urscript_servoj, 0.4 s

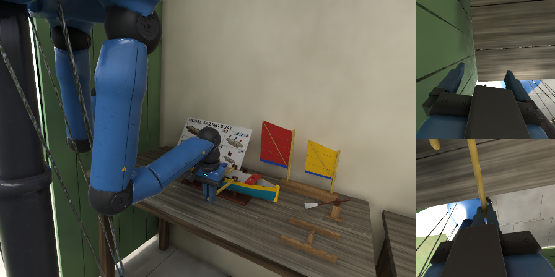R joints -1 -15 127 2 -102 -13, 368 -201 114, 17 4 -98, 26 -97 0, 11. L joints 57 0 124 9 -113 -52, 304 501 173, 22 7 -97, 1 -100 -7, 94. Torso joints 764. Base. Camera -177 -715 529, 68 68 -26, 72 -69 7
servoj([-0.0247, -0.2636, 2.2235, 0.0368, -1.7866, -0.2234]) # right
rq_move(226) # right
servoj([0.9975, -0.0031, 2.1609, 0.1622, -1.9696, -0.9138]) # left
rq_move(0) # left
set_torso([0.764])
set_base([0.000, 0.000, 0.0000])

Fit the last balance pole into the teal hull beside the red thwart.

servoj([-0.0202, -0.2352, 2.1983, 0.0472, -1.7937, -0.2239]) # right
rq_move(255) # right
servoj([0.9954, -0.0028, 2.1600, 0.1610, -1.9693, -0.9124]) # left
set_base([0.000, 0.000, 0.0001])
